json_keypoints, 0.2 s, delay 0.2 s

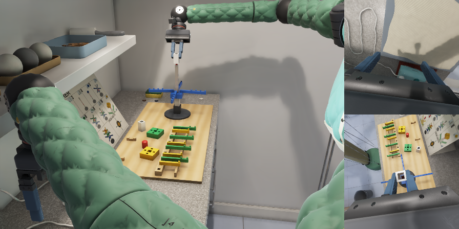R 672 -652 312, 2 57 -82, 100 -4 0, 23. L 807 303 244, 0 0 -100, 0 100 0, 110. Base. Camera 488 787 642, 13 -91 -40, -99 -14 -2
{"right": {"points": [669.3, -720.5, 409.8, 650.6, -650.9, 311.5, 693.4, -652.4, 311.6]}, "left": {"points": [807.4, 302.9, 364.1, 807.2, 368.0, 244.1, 807.2, 238.0, 244.0]}, "base": [0.0, 0.0, 0.000]}

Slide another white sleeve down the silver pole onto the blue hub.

{"right": {"points": [669.9, -721.5, 396.9, 662.5, -652.3, 298.6, 682.5, -653.0, 298.7]}, "left": {"points": [808.2, 302.1, 364.3, 808.0, 367.1, 244.3, 808.0, 237.1, 244.3]}}
